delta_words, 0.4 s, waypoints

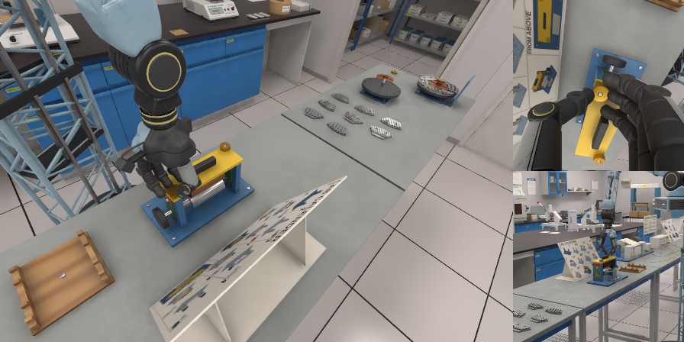R -143 443 367, 0 100 -1, -84 0 55, 20, tips 0 -19 175, 30 14 176, 0 25 179, -30 15 176. Camera 626, 7 71 70, 100 -9 0

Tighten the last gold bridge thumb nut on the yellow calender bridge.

R left 1 up 1 cw 19 open 3t500498499i500502500m500502500r500502500
